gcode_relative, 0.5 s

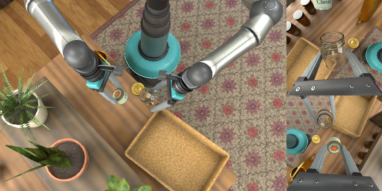R 493 -156 228, 17 35 -92, 95 -30 6, 43. L 489 -27 147, 11 -55 -83, -99 -1 -12, 68. Camera 735 -73 985, -30 1 -95, 0 100 1

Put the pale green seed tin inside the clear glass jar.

T1 G91 G1 X-16.5 Y15.5 Z5.5 A15.2 B-16.4 C18.7 S33.0
T2 G91 G1 X0.0 Y3.4 Z7.8 A17.0 B-1.4 C-1.3 S58.7
